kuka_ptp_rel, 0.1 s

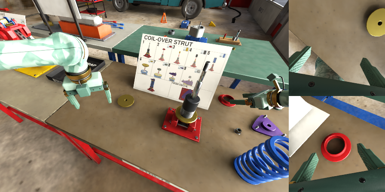R joints 74 64 -68 75 -89 46 -48, 673 -414 52, 60 37 -71, 52 -85 0, 87. L joints 119 53 -103 113 127 -101 112, 501 239 138, 0 0 -100, 35 -94 0, 110. Torso joints 178. Base. Head 6 46. Camera 222 9 489, 69 8 -72, 11 -99 0

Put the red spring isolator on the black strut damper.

R: PTP_REL {A1 -0.11, A2 0.02, A3 -0.04, A4 0.08, A5 -0.11, A6 -0.49, A7 0.43}
